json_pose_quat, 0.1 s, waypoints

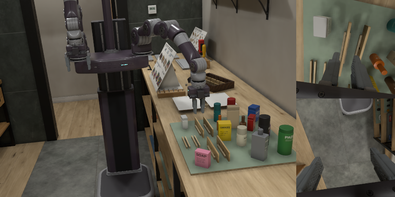R 307 -166 316, 0 0 -100, 0 100 0, 94. L 560 402 115, 0 0 -100, 0 100 0, 26. Base. Camera 1940 48 705, -94 8 -34, 11 99 -7
{"right": {"position": [0.307, -0.166, 0.316], "rotation": [0.001, 0.000, -1.000, 0.000], "gripper": 0.094}, "left": {"position": [0.560, 0.402, 0.115], "rotation": [0.002, 0.002, -1.000, 0.000], "gripper": 0.026}, "base": [0.000, 0.000, 0.000]}

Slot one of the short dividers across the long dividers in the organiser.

{"right": {"rotation": [0.000, 0.000, -1.000, 0.000]}, "left": {"position": [0.559, 0.402, 0.097]}}
